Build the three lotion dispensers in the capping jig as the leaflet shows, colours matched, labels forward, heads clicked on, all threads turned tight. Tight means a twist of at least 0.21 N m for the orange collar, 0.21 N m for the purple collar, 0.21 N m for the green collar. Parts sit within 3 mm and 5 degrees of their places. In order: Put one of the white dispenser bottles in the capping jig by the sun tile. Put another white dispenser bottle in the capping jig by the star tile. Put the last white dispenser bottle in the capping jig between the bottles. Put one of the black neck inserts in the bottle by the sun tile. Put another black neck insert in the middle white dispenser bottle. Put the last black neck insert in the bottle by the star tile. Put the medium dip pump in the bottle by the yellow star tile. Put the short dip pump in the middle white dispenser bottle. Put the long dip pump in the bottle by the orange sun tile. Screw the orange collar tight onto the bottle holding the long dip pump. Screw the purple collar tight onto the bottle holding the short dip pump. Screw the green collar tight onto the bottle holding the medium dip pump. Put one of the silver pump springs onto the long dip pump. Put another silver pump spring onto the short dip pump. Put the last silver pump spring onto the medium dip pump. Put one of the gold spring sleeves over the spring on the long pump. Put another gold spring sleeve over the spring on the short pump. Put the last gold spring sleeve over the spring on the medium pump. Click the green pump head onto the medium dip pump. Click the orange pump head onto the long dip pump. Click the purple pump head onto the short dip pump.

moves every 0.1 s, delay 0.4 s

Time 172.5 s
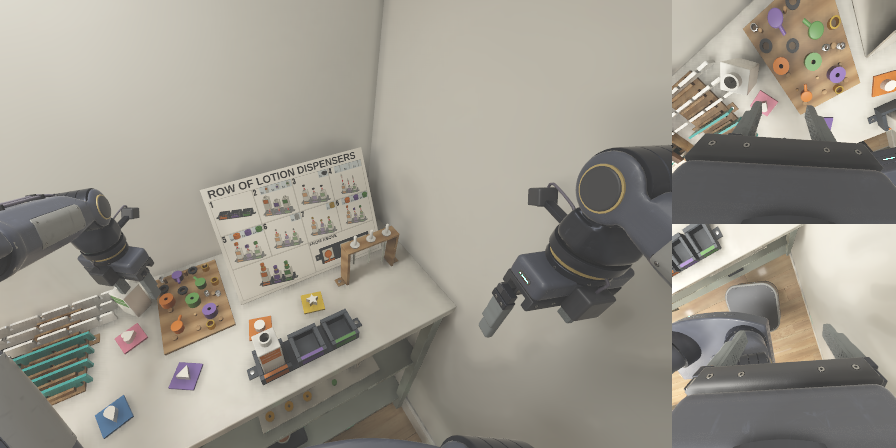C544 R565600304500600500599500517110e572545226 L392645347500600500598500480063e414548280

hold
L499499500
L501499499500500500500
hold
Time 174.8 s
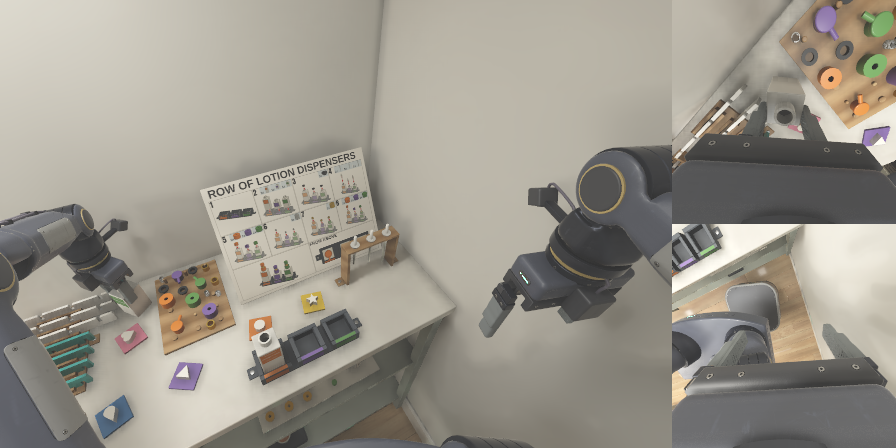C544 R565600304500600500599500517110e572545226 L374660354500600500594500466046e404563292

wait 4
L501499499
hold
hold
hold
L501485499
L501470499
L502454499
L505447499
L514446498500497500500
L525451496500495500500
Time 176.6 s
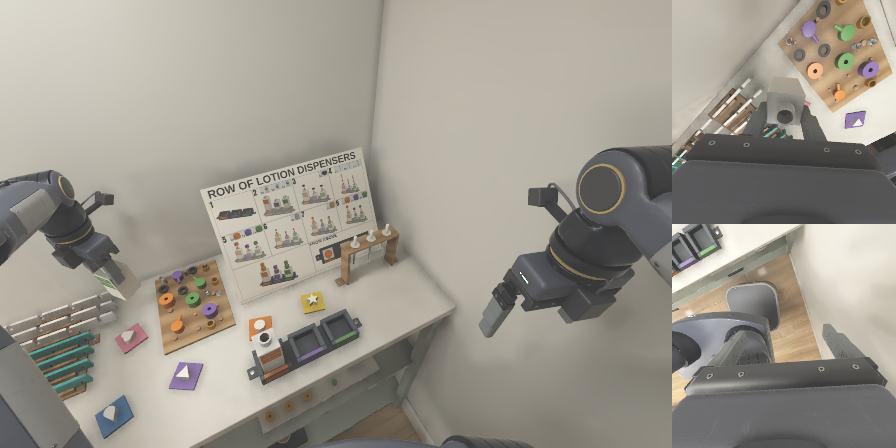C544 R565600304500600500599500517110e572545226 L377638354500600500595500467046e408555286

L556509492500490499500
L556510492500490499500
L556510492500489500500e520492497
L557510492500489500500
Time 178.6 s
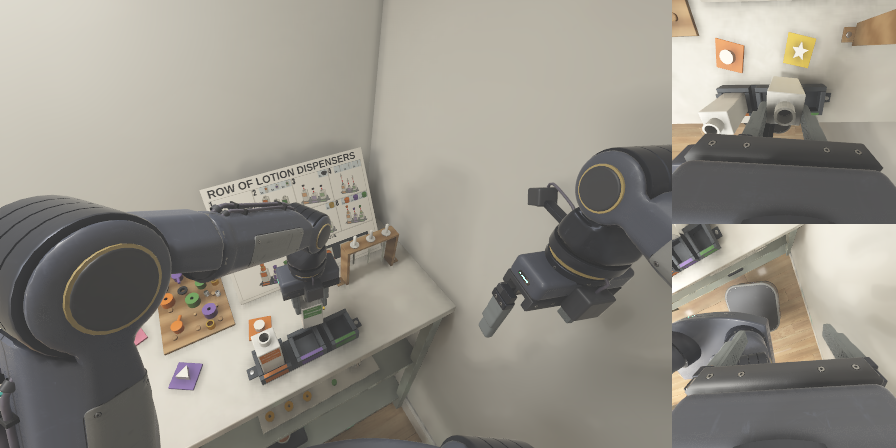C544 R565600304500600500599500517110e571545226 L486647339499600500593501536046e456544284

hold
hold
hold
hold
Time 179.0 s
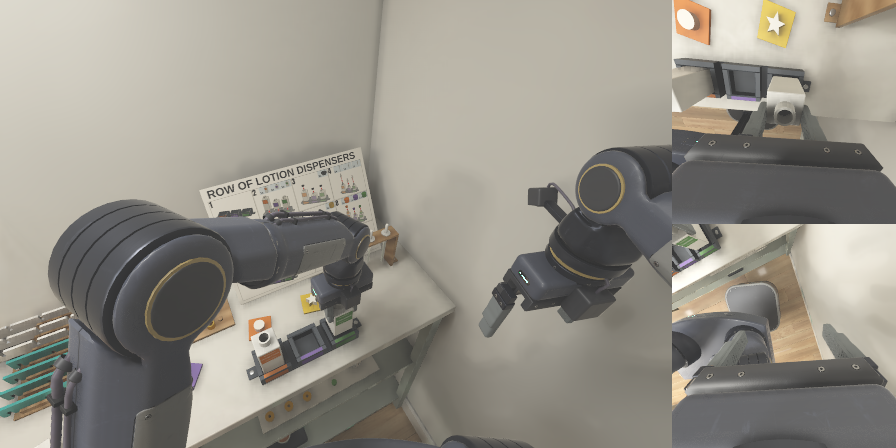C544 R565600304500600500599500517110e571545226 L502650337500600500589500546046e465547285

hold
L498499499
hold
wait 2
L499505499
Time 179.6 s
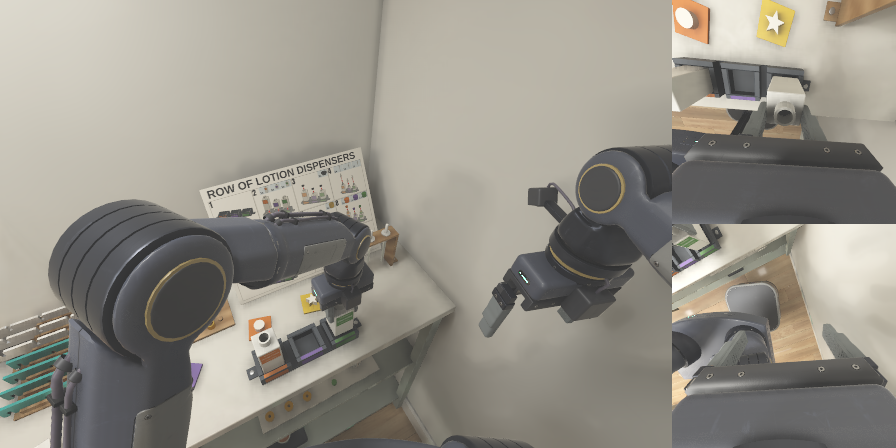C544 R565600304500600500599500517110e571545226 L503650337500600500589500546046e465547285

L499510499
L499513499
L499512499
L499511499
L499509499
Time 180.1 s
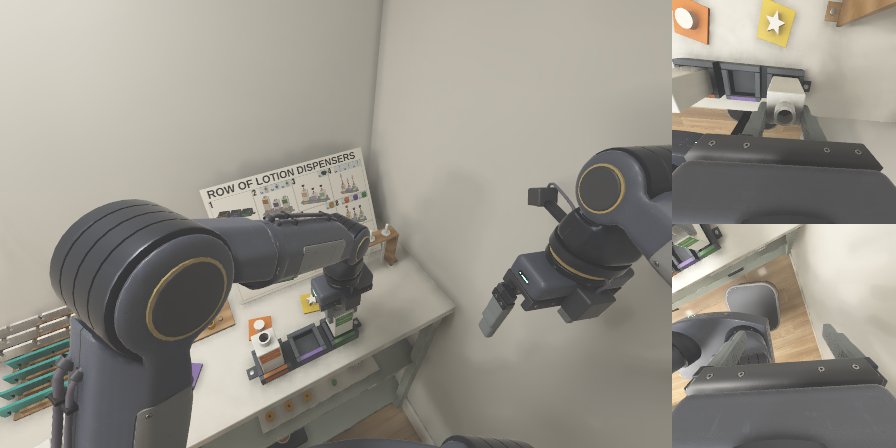C544 R565600304500600500599500517110e571545226 L502651337500600500589500546046e465547285

L500506499
hold
hold
hold
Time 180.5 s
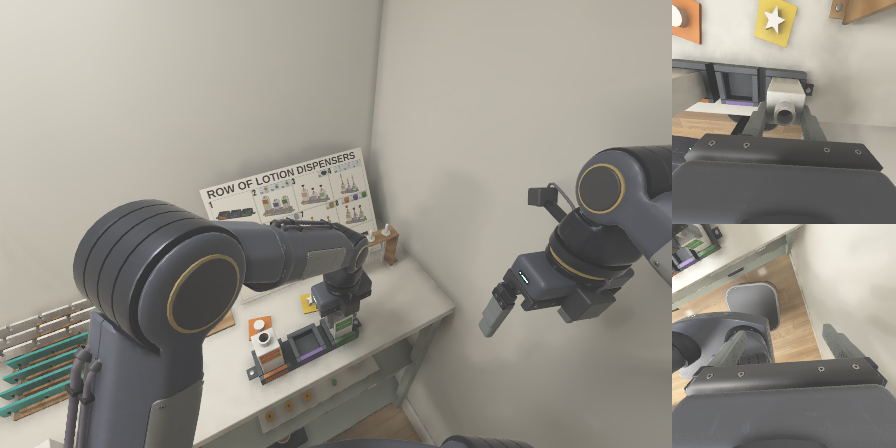C544 R565600304500600500599500517110e571545226 L502657337500600500589500546046e467549287

L499499499500500500513
hold
hold
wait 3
L499493499
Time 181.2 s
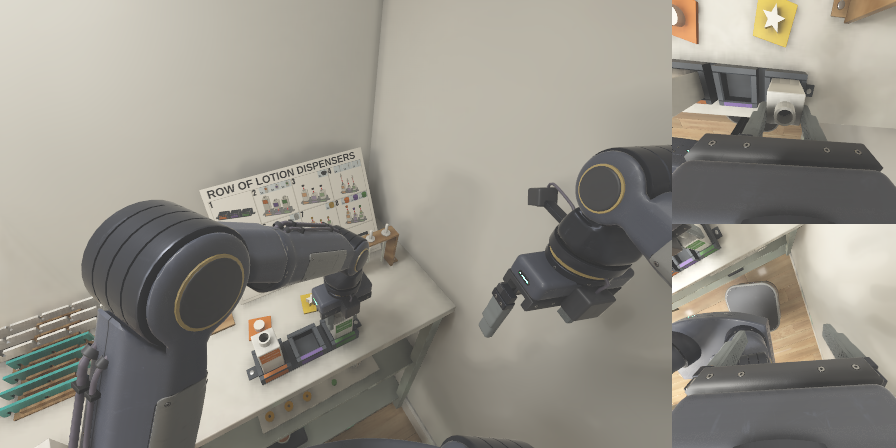C544 R565600304500600500599500517110e571545226 L502658337500600500589500546046e467549288

L499481499
L496467498501501500500
L490456495501503500500
L480456489500506500504
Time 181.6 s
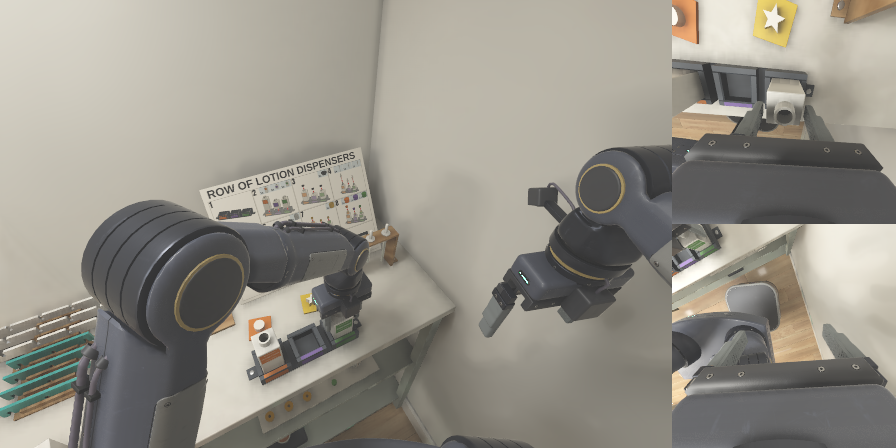C544 R565600304500600500599500517110e571545226 L502658337500600500589500546059e467549288

L468465483500509500500
L458477479500512500500
L453491476500514500500
L451500475499515500500
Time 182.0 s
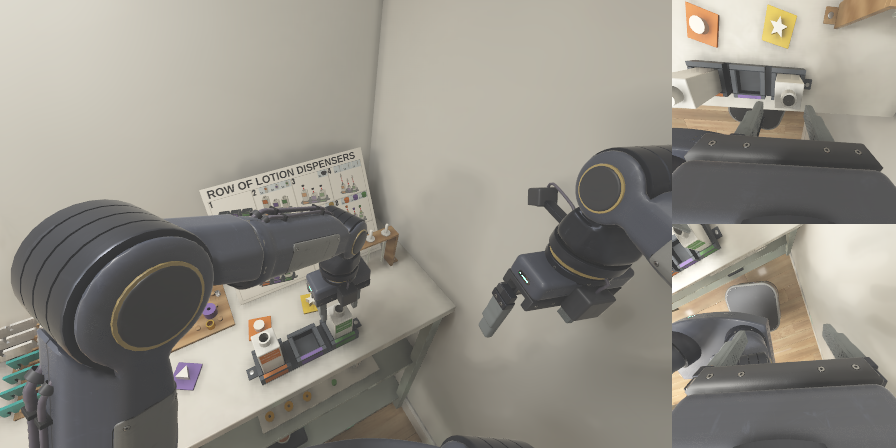C544 R565600304500600500599500517110e571545226 L500644336500600501590500543059e462545283

L451506475499515501500
L452507476500515501500
L452508476500514500500
L452507476500514500500
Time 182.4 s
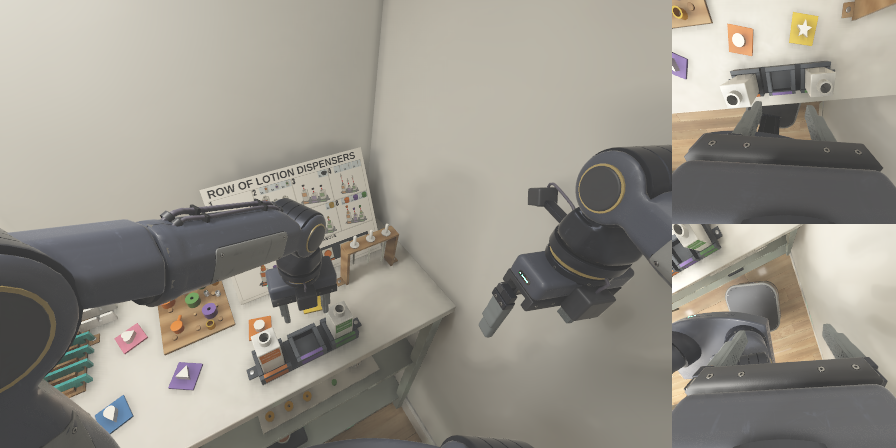C544 R565600304500600500599500517110e571545226 L483636328500600501596499526063e447538272

L451508475500515501500
L451507475500515501500
L451508475499515500500
L452507476499514500500
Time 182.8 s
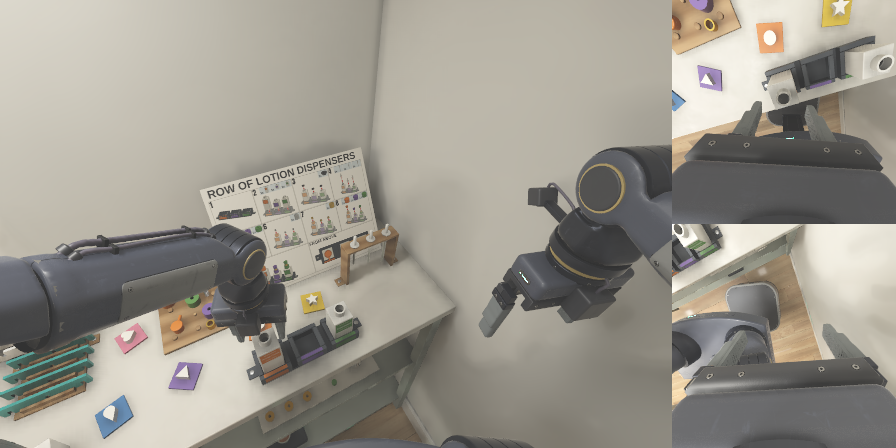C544 R565600304500600500599500517110e571545226 L465639319500600501600500508063e433536262

L452508476500514501500
L452507476500515501500
L452507476500515501500
L452507476500515501500
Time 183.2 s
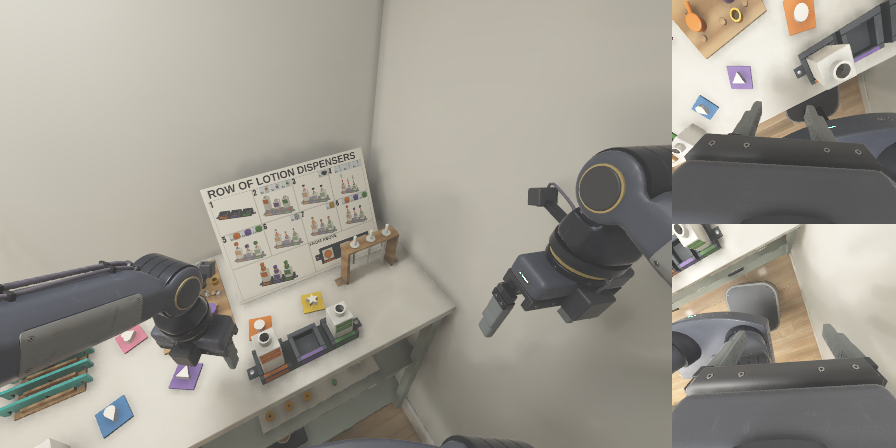C544 R565600304500600500599500517110e572545226 L443642308501600500599499484063e423537250

L451508476500515500500
L451508476500515500500
L451507476500515501500
L451507476500515501500
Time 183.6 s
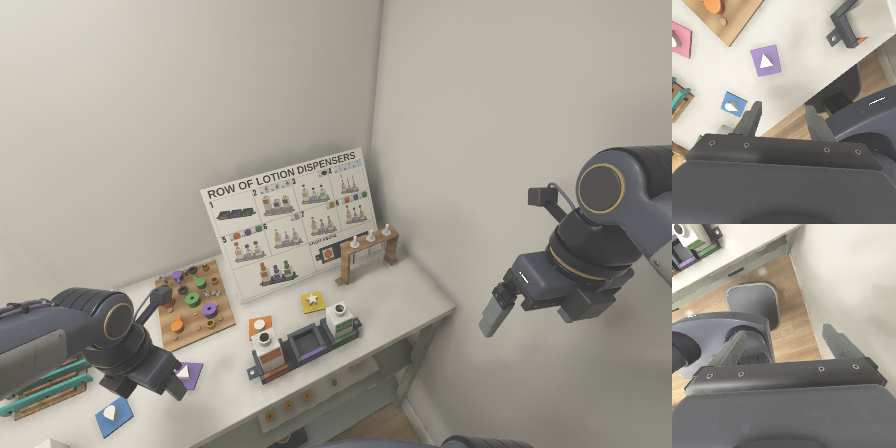C544 R565600304500600500599500517110e572545226 L423646298500600500593500464063e417538238

L452507477500515501500
L451508477500515501500
L452507477500514501500
L458506479499513501500
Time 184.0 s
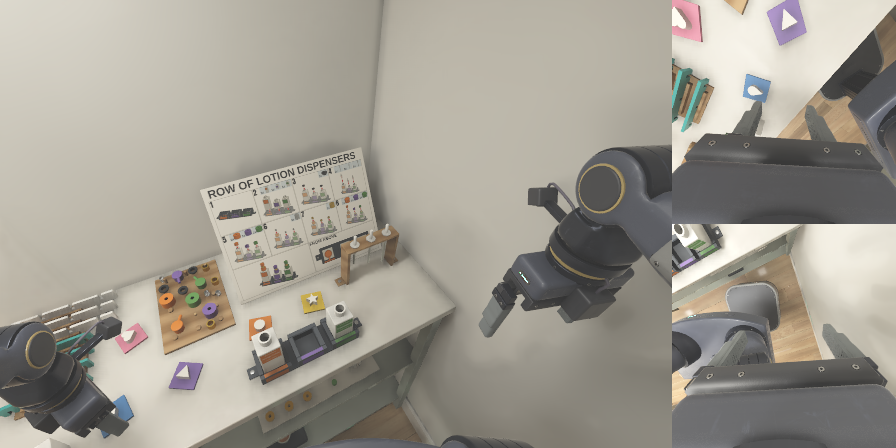C544 R565600304500600500599500517110e572545226 L403649288501600501583500444063e417539231

L468505484499510501500
L480503491500507501500
hold
hold
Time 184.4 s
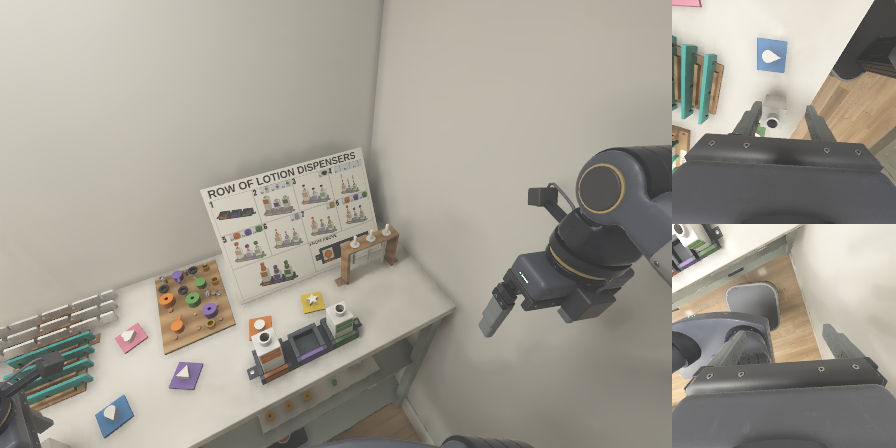C544 R565600304500600500599500517110e572545226 L385652280501600501572500431063e418538234

L501500500
hold
hold
hold
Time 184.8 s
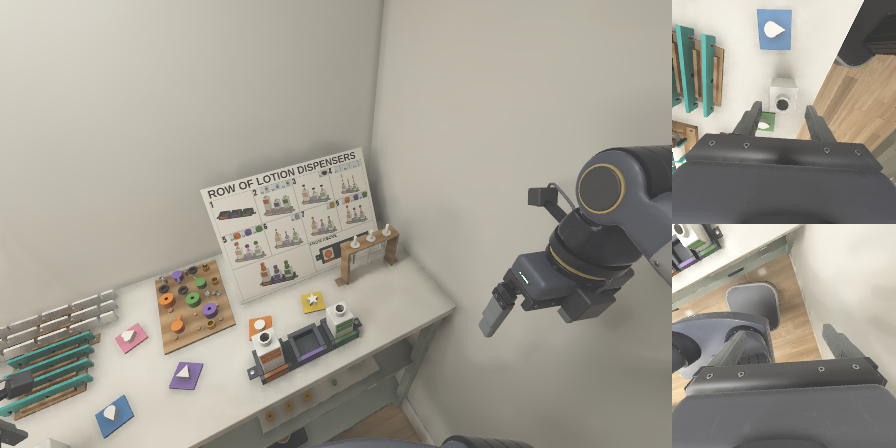C544 R565600304500600500599500517110e572545226 L376653275500600500564500423063e417538240

hold
L502500501
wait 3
L500508501500499500500
L499517502500498500500e497501533
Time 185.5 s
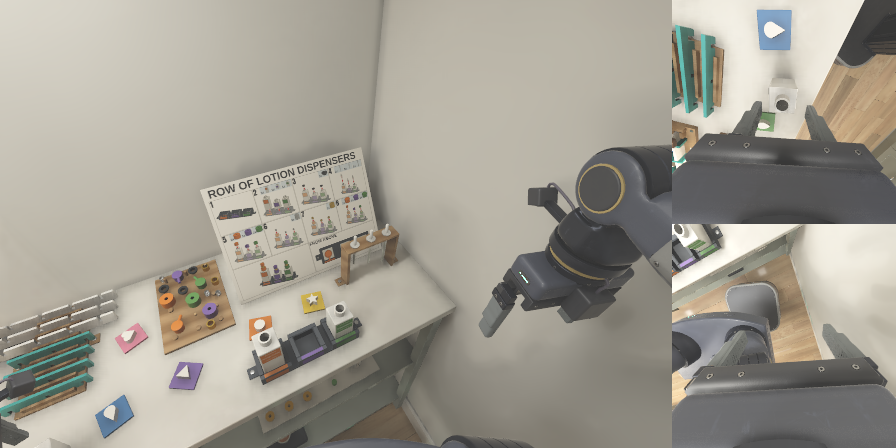C544 R565600304500600500599500517110e572545226 L376654275500600500564500423063e417538240

L499522501e496503538
L499519501
L500511499
hold
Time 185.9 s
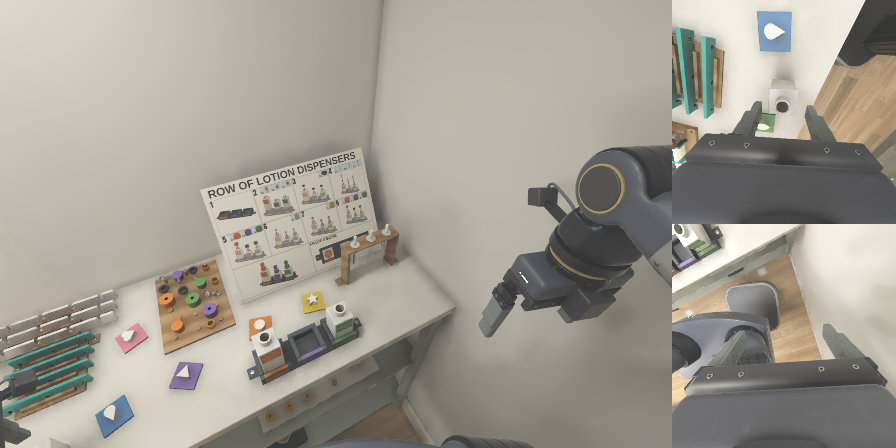C544 R565600304500600500599500517110e572545227 L376655276500600500565500424063e417538242

hold
L501499500500500500480
hold
hold
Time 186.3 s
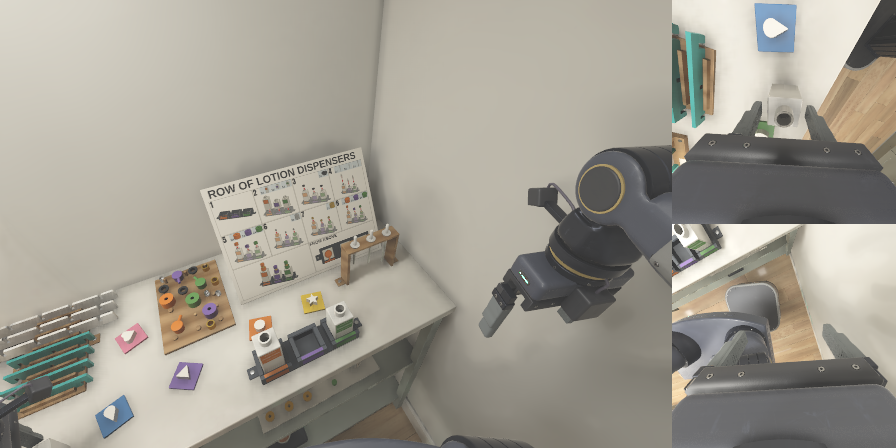C544 R565600304500600500599500517110e572545226 L376662276500600500566500425063e415540254

hold
hold
hold
hold
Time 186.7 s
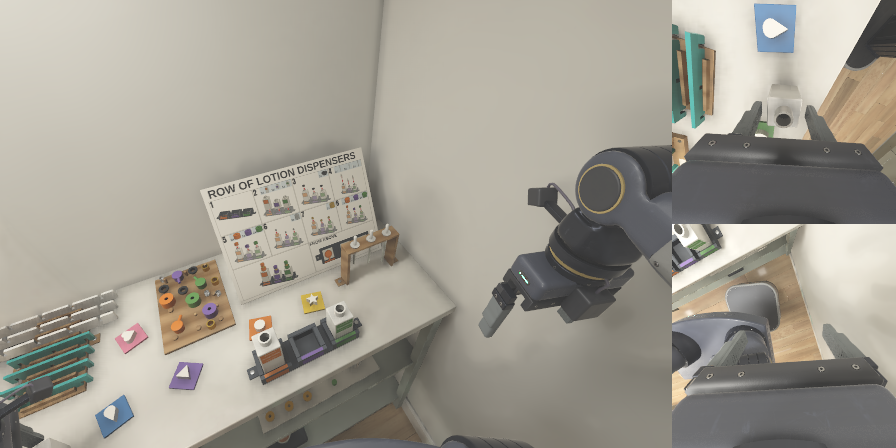C544 R565600304500600500599500517110e572545226 L376662276500600500566500424063e415540254

hold
L500487500500500500496
L501473501500499500500
L506460503500496500500
L512454505500492500500
L521455509500484500500
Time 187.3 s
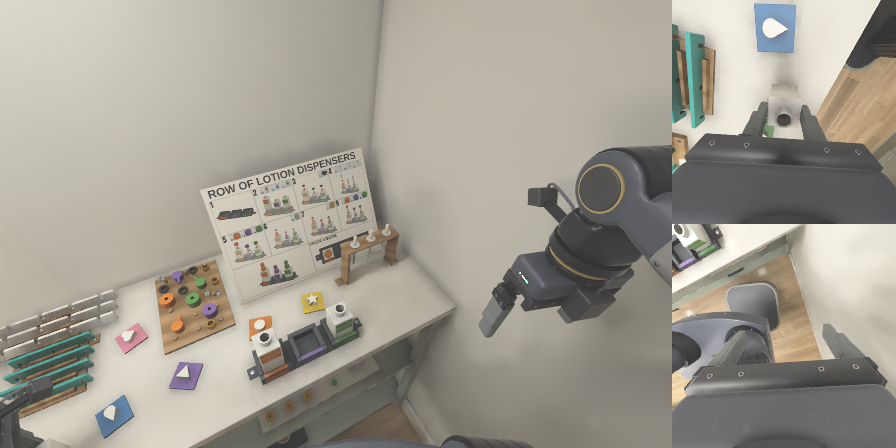C544 R565600304500600500599500517110e572545226 L376662276500600500566500425046e415540254

L529460513500476500500
L537472518499471499500
L543482521500468499500
L545490523500466499500
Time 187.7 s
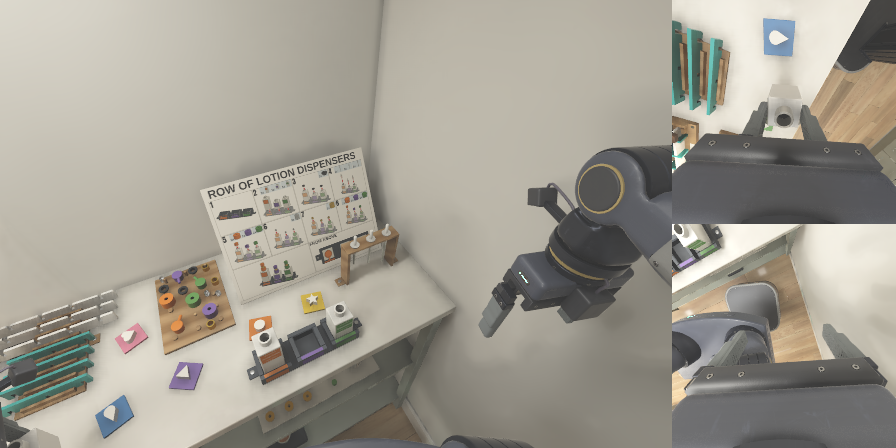C544 R565600304500600500599500517110e572545226 L378648277500600500570500428045e417539232

L545493523500465499500
L546495523500465499500
L546495523500465499500
L546495522500465499500
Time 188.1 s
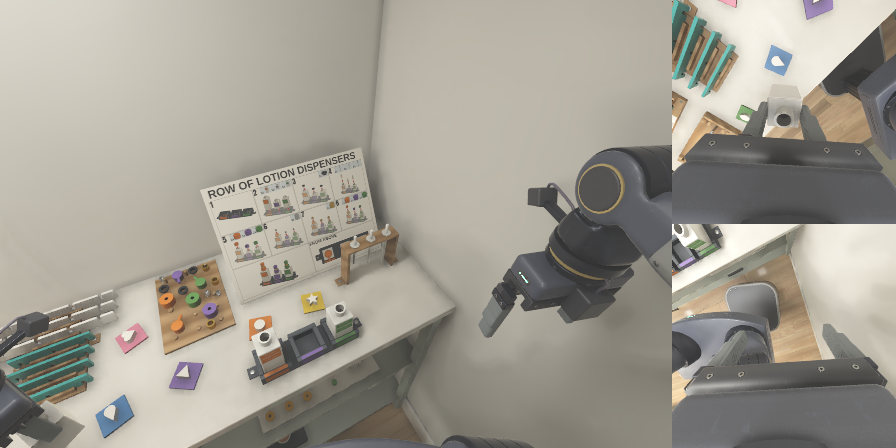C544 R565600304500600500599500517110e572545227 L390636283499600500589501454045e417542219

L544496522500466499500
L545496522501465500500
L544495522501466499500
L543495522500466499500
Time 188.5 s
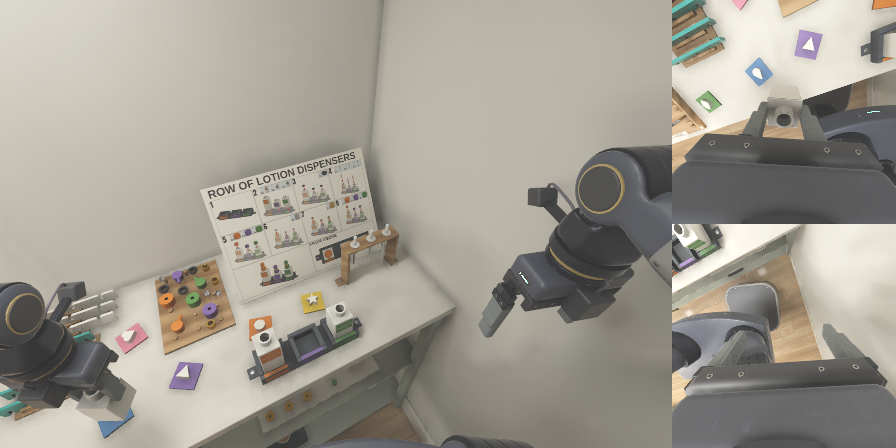C544 R565600304500600500599500517110e572545226 L408633292499600500600501502045e417541223

L543495522500466499500
L544495522500465500500
L544494522501465500500
L544495522501465499500
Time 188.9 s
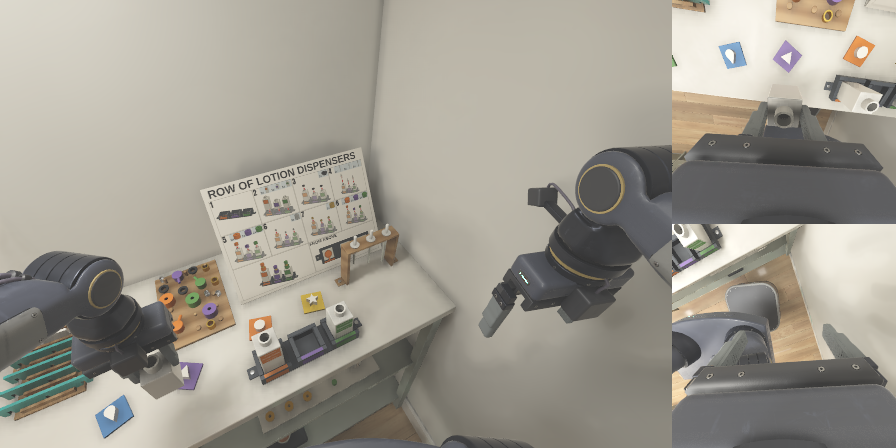C544 R565600304500600500599500517110e572545226 L429631303499600500584501554045e417539233

L544495522501465499500
L544495522500465499500
L543496522500466500500
L543501522501466500500
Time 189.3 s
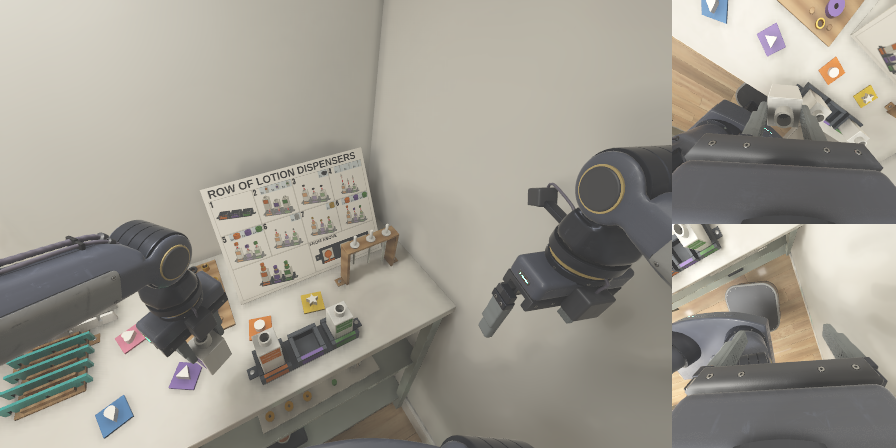C544 R565600304500600500599500517110e572545226 L444629310499600499554501584045e419537246

L542508520501467500500
L537522518501470499500
L530535515500476499500
L518544510500485500500
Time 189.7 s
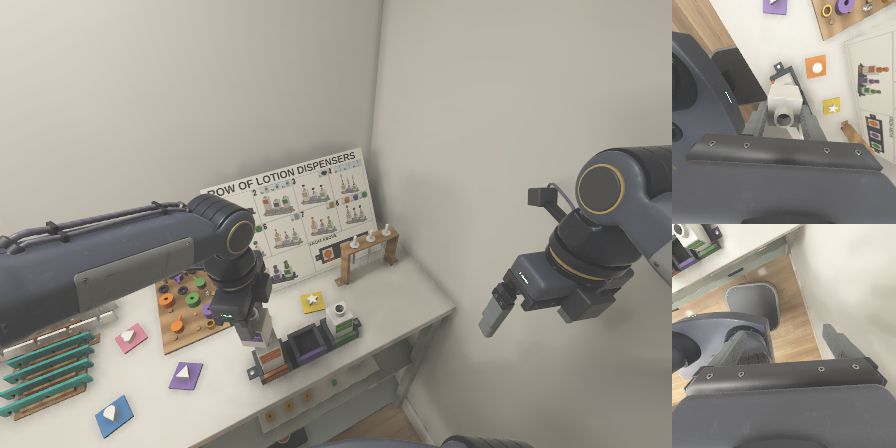C544 R565600304500600500599500517110e572545226 L463627320500600500508500600045e427537261

L510548505501492500500
L502540500501497500500
L499527499
L499514499
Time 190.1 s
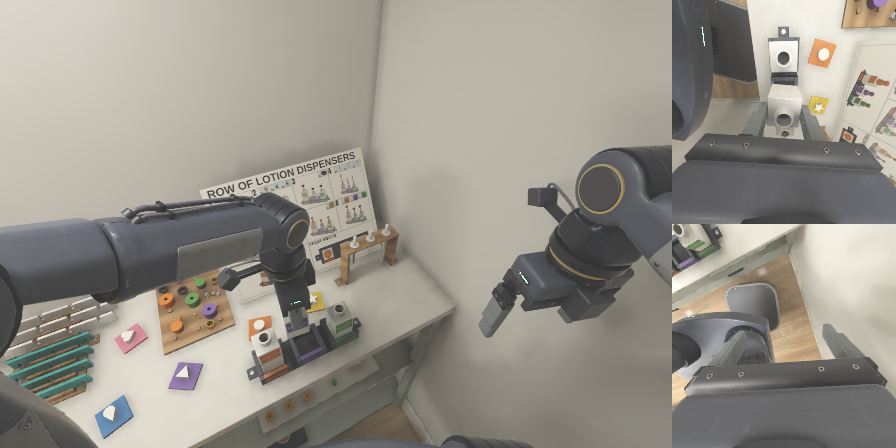C544 R565600304500600500599500517110e571545226 L480635329500600500461500592045e439539274

L499505499
hold
hold
hold
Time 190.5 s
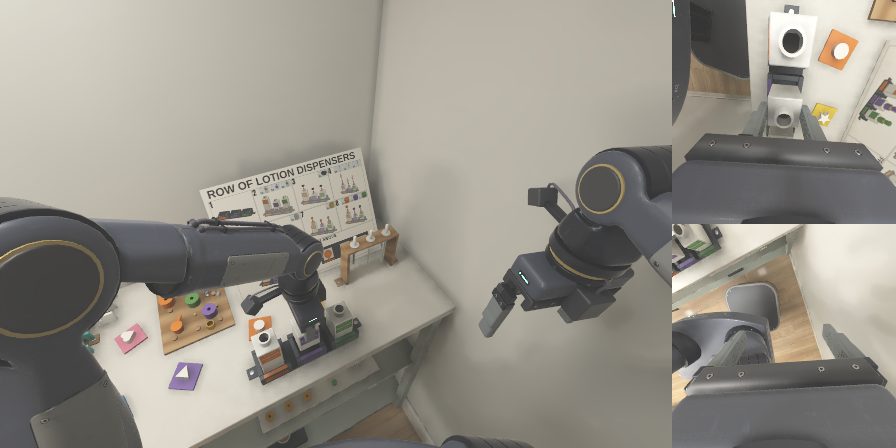C544 R565600304500600500599500517110e571545226 L483651330499600500454500589045e446543283

hold
L498499498
hold
hold
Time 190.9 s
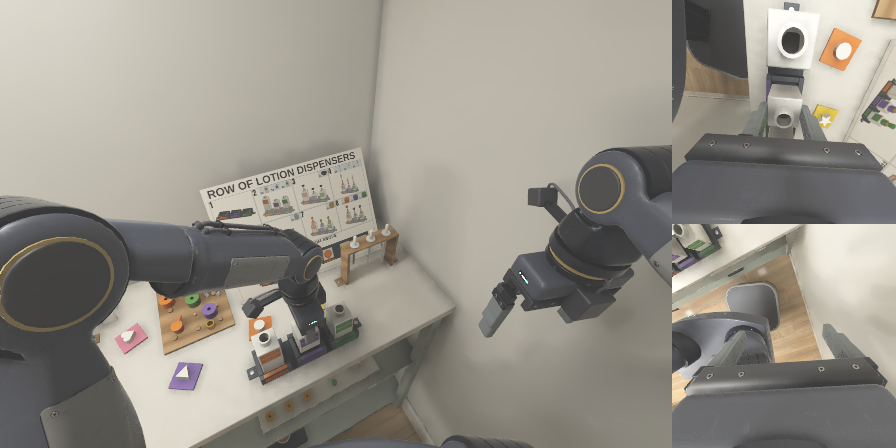C544 R565600304500600500599500517110e571545226 L483653330499600500455500589045e447543284

hold
L500504499
L500509500
L500513500
L500513499
L499512499
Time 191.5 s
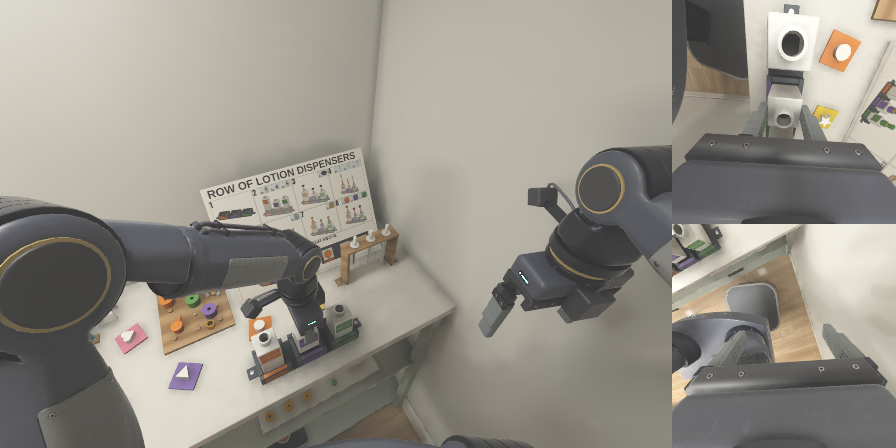C544 R565600304500600500599500517110e571545226 L483653330499600500455500589045e446543283

L499509499
L500505499
hold
hold
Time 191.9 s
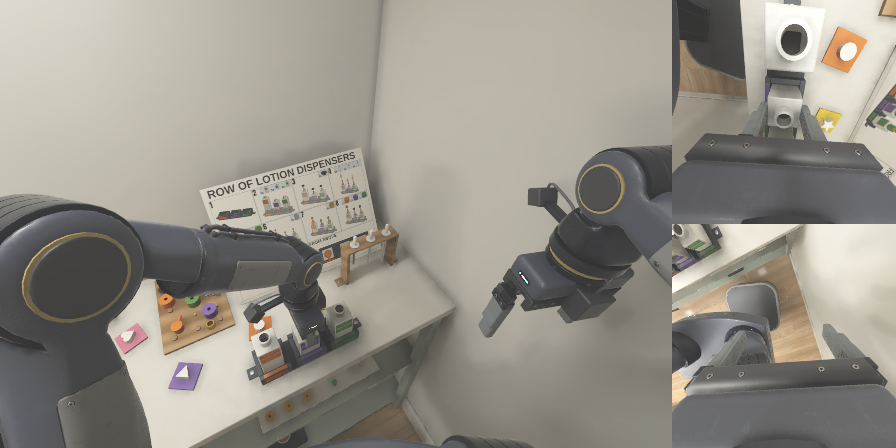C544 R565600304500600500599500517110e571545226 L483657330499600500455500589045e448545286

hold
L499499499500500499513
hold
hold
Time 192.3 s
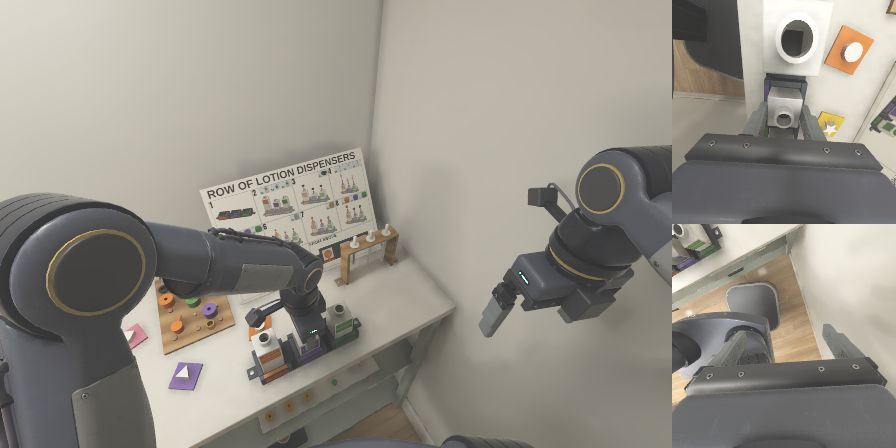C544 R565600304500600500599500517110e571545226 L483661330499600500455500589045e449546288

hold
hold
hold
L500493499
L499480499
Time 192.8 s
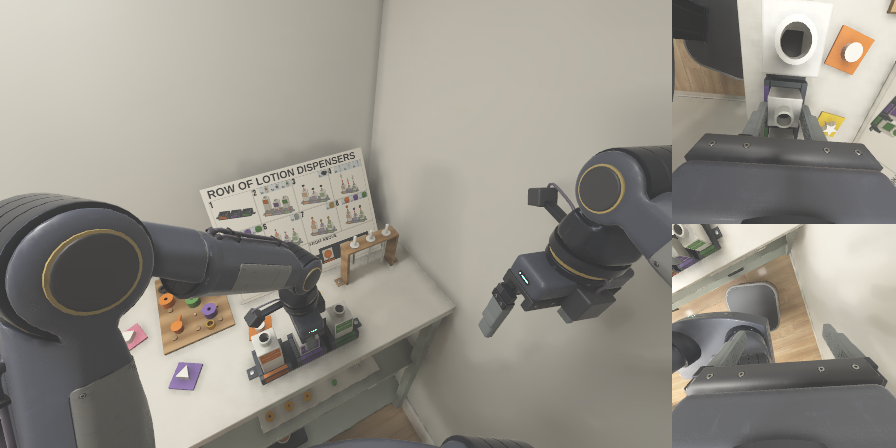C544 R565600304500600500599500517110e571545226 L483661330500600500455500589052e449546287

L496466500500501500500
L490455501500502500500
L478455503500505500466
L463465505500510500500
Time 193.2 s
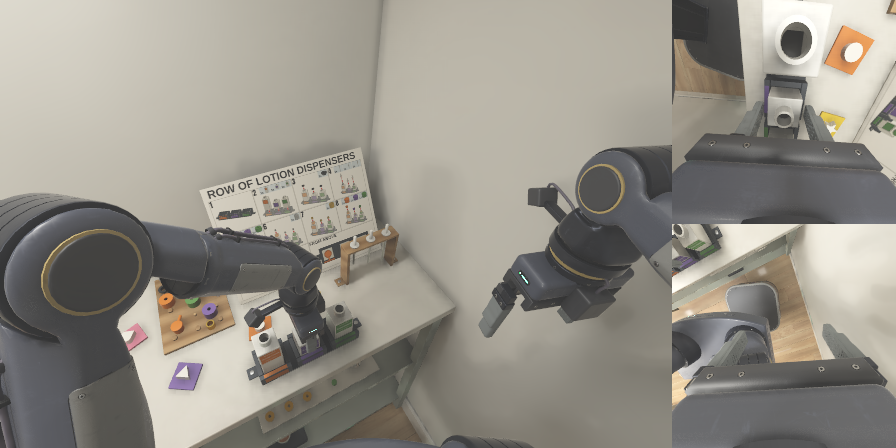C544 R565600304500600500599500517110e571545226 L483660330500600500455500589058e448545287

L452483506500513500500
L446498507500514501500
L445509507500515501500
L446513508500515500500
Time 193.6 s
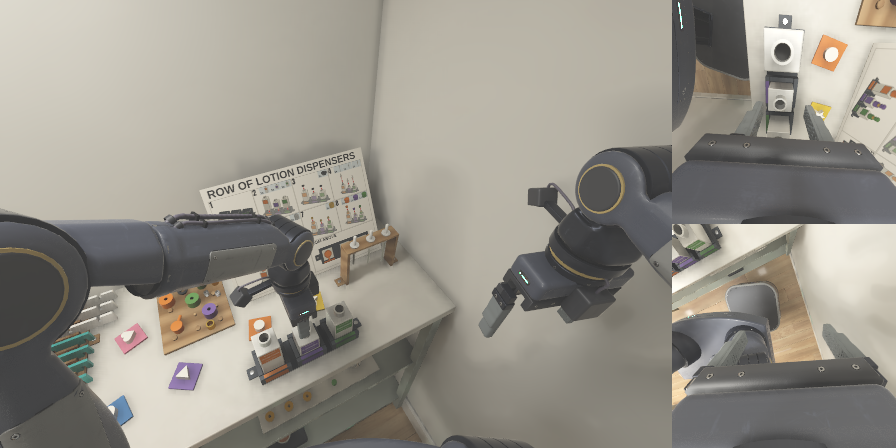C544 R565600304500600500599500517110e571545226 L480646330500600500457500590058e441541278

L446515508500515500500
L445515508500515500500
L447515507500514500500
L447517507501514501500
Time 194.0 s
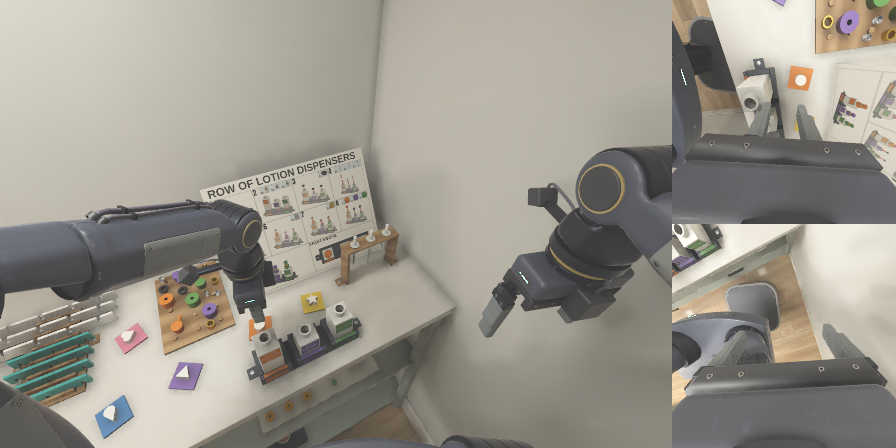C544 R565600304500600500599500517110e572545226 L461640333500600500474500596037e431540274

L453524506501513501500
L462534505500511500500
R500500499 L474537503500507500500
L489531501
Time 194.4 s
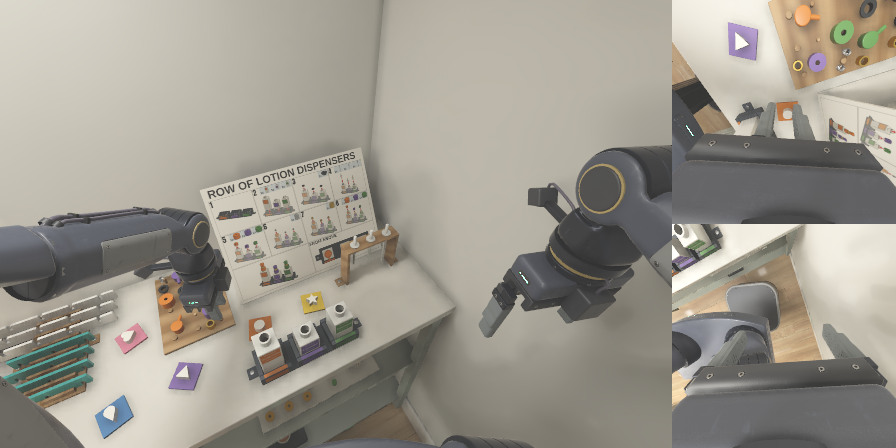C544 R565600304500600500599500517110e572545226 L435647338501600500497500600024e423543275

L497520500501501501500e495509511
L500509499
hold
L501499499500500500500
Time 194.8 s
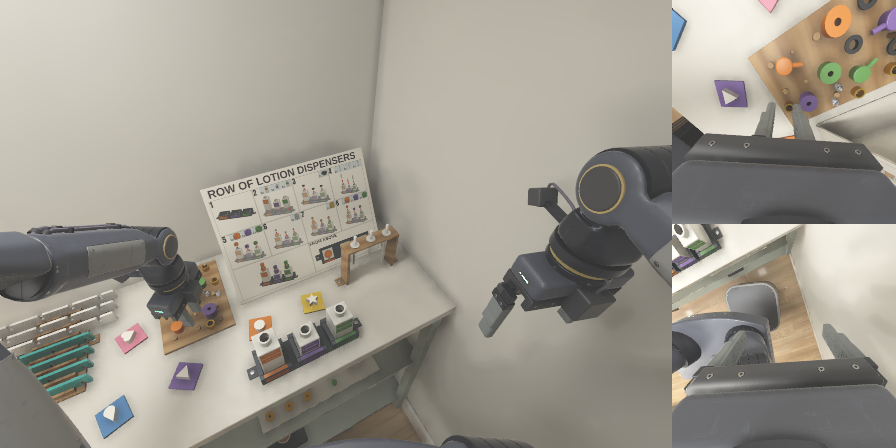C544 R565600304500600500599500517110e572545226 L419660340500600500513500599024e417549282

hold
L500503500
L500509500
L500514500
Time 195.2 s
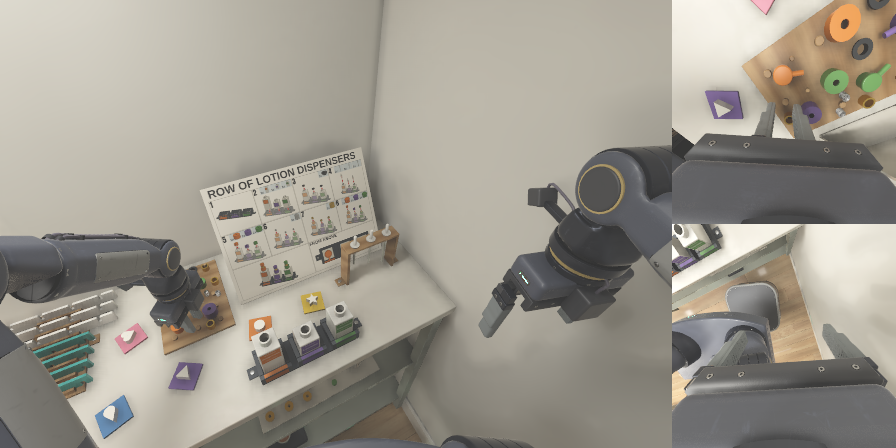C544 R565600304500600500599500517110e572545226 L418666340500600500514500599024e415551285

L500515500
L500512500
hold
hold
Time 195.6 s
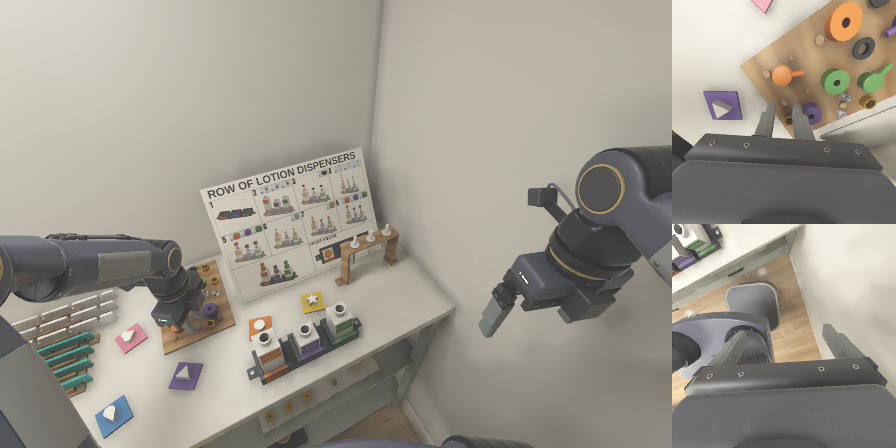C544 R565600304500600500599500517110e572545226 L418667340500600500514500599024e415552287

hold
L500499499500500500484
hold
hold
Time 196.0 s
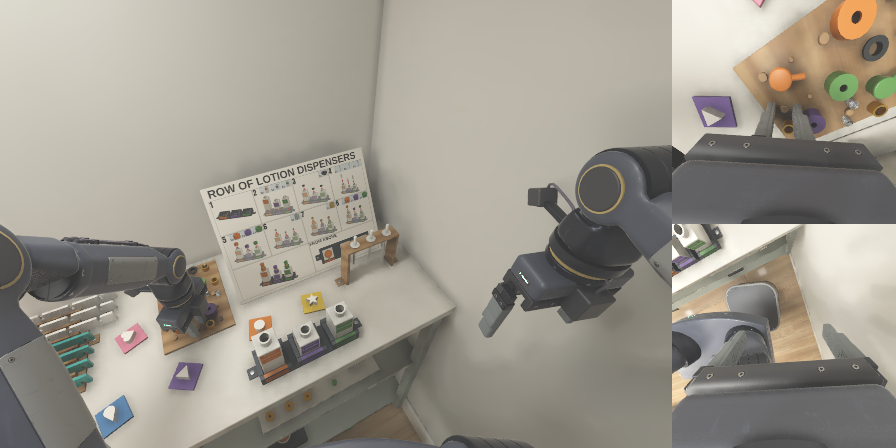C544 R565600304500600500599500517110e572545226 L419672341500600500514500599024e415554290

hold
hold
hold
L500500499500500500497
L500500499500500500497
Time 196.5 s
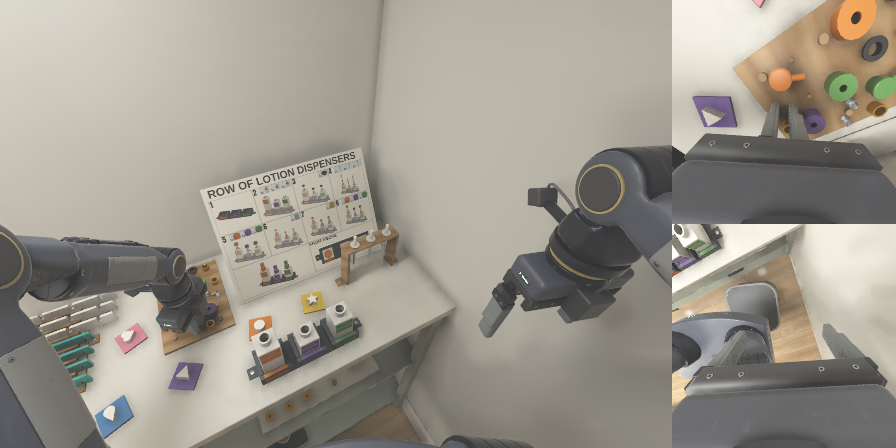C544 R565600304500600500599500517110e572545226 L418672341500600500514500599013e415554290

L500500499500500500497
L500500499500500500497
L501500499500500500497
L501500498500500500497
L501500494500500500497
L501500491500500500497
L501500490500500500497
L501500490500500500504
L501500490
L500500490
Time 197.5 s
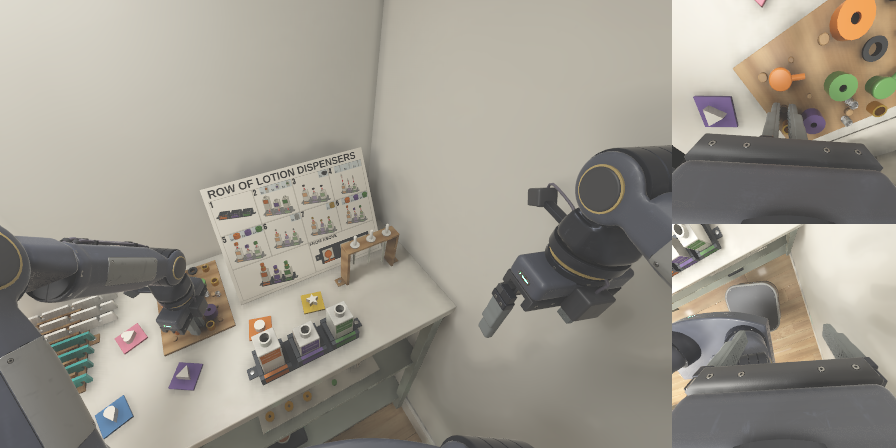C544 R565600304500600500599500517110e572545226 L419672340500600500514500599011e415554289

L500500490
L500500490
L501500491
L501500493
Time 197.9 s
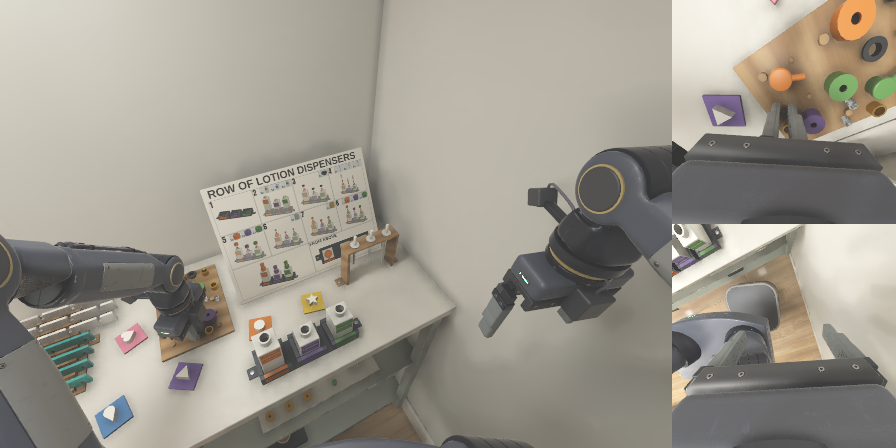C544 R565600304500600500599500517110e572545226 L419672336499600501514499599011e415552287

L500500496
hold
hold
L500500498500500500513
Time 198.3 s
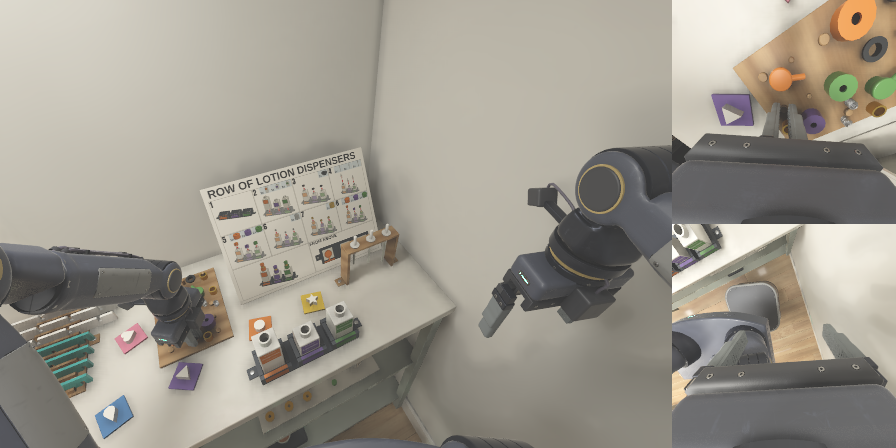C544 R565600304500600500599500517110e572545226 L419672333500600501514500599011e415551286

hold
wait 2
L500499500
hold
L500492500
